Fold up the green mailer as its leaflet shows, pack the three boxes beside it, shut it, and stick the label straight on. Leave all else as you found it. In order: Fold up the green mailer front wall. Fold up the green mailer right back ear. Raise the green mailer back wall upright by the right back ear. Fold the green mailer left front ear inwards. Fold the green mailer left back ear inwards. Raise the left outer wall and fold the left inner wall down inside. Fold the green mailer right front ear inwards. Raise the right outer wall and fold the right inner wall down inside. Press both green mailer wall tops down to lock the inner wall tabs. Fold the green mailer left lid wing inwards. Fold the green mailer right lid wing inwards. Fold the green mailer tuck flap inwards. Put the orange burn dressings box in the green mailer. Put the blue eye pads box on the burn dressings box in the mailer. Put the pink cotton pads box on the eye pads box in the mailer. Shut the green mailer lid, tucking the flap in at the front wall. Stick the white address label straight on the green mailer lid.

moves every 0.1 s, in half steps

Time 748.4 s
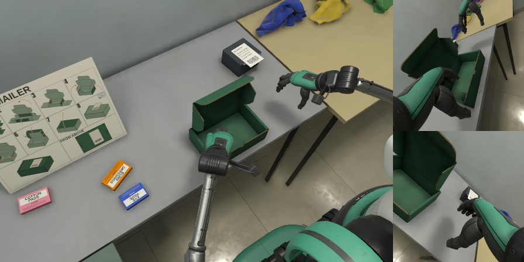C558 R586711421491599506432490573078t515500625i521593625m504593625r488594622l473592608e688685379 L526716368503599514475514404084t515503625i521404625m504403626r487403621l473404607e503692256

L436502455496464499500
L430504461496462499500
L426504470496464499500
L421508480496464499500
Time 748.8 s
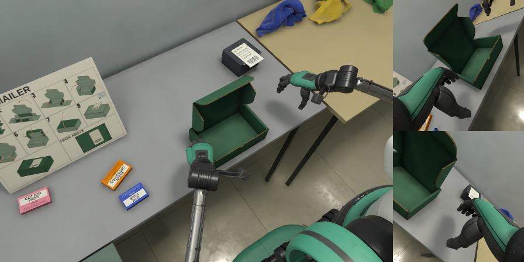C558 R587713422493600504432492573078t515500625i521593625m504593625r488594622l473592608e688685379 L509717358501599511506511401084t515503625i521404625m504403626r487403621l473404607e502686245

L415512488496464501500
L411514496496464499500
L409512503498462499500
L407514505498462499500
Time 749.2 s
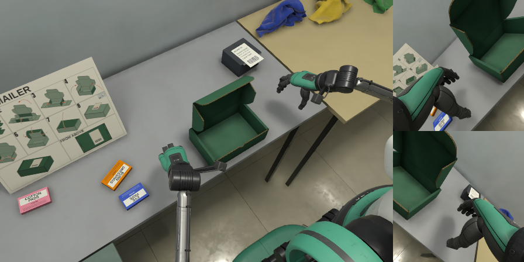C558 R587713422493600505432492573078t515500625i521593625m504593625r488594622l473592608e688685379 L492719357499600509530509405084t515503625i521404625m504403626r487403621l473404607e502686246

L406514506496464499500
L406514506496464501500
L406514506496464501500
L407514505498464499500
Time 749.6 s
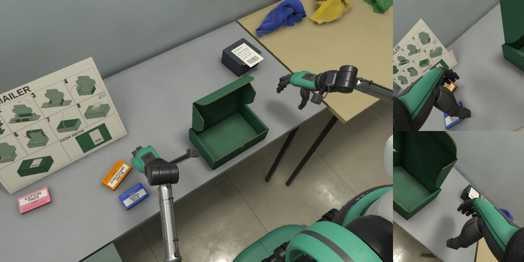C558 R587713422493600505432492573078t515500625i521593625m504593625r488594622l473592608e688685379 L468723358498600505558505418084t515503625i521404625m504403626r487403621l473404607e501689254

L407514505498464499500
L406514506498464501500
L406514506496462501500
L406514506496462501500
